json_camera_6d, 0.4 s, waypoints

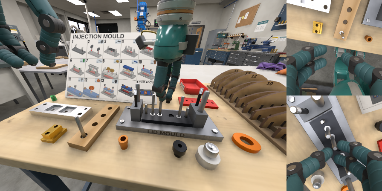R 55 -4 252, 1 83 56, 54 -48 69, 4, tips 0 -11 145, 12 13 147, -12 6 145. L -174 -63 152, -1 88 47, 100 1 -1, 22, tips 0 19 145, 12 -19 146, -12 -20 146. Base. Head 8 28. Camera 1068, 0 -88 -47
{"right": {"position": [0.055, -0.004, 0.252], "rotation": [-0.843, -0.292, 0.451, 0.538, -0.478, 0.694], "gripper": 0.004, "thumb": [0.000, -0.011, 0.145], "index": [0.012, 0.013, 0.147], "middle": [-0.012, 0.006, 0.145]}, "left": {"position": [-0.174, -0.063, 0.152], "rotation": [0.010, -0.467, 0.884, 1.000, 0.010, -0.006], "gripper": 0.022, "thumb": [0.000, 0.019, 0.145], "index": [0.012, -0.019, 0.146], "middle": [-0.012, -0.020, 0.146]}, "base": [0.000, 0.000, 0.000], "head": [0.141, 0.488]}

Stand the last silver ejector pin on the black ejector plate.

{"right": {"position": [0.087, -0.067, 0.244], "rotation": [-0.880, -0.249, 0.405, 0.476, -0.485, 0.734], "gripper": 0.068, "thumb": [0.000, -0.044, 0.146], "index": [0.012, 0.043, 0.147], "middle": [-0.012, 0.042, 0.146]}, "left": {"position": [-0.166, -0.062, 0.150], "rotation": [0.299, -0.447, 0.843, 0.954, 0.145, -0.262], "gripper": 0.022, "thumb": [0.000, 0.020, 0.146], "index": [0.012, -0.019, 0.146], "middle": [-0.012, -0.019, 0.146]}, "base": [0.000, 0.000, 0.000], "head": [0.142, 0.488]}
